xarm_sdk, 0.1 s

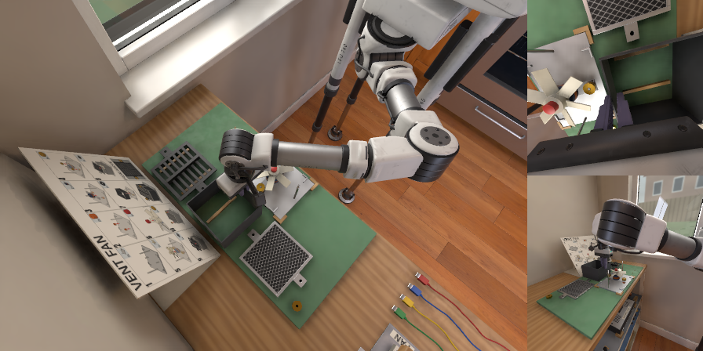R 738 -20 907, 0 -1 -100, 100 -1 0, 9. Base. Camera 896 201 1625, -29 -27 -92, -71 70 2
arm.set_servo_cartesian([737.5, -20.0, 907.4, -179.9, 0.3, 89.3])
arm.set_gripper_position(67)
base.move(0.0, 0.0, 0.0)

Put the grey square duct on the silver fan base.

arm.set_servo_cartesian([737.6, -19.9, 907.7, -180.0, 0.3, 89.4])
arm.set_gripper_position(0)
